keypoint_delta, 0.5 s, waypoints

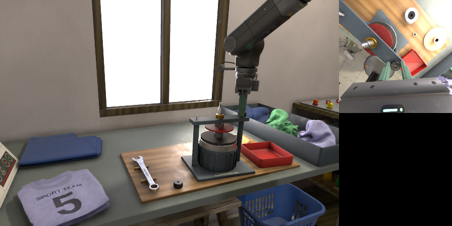R 256 214 778, 0 100 0, 39 0 92, 28. Base. Camera 423, 0 28 96, 100 -2 0

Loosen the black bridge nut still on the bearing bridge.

R500500499533499529468499473 B500500500
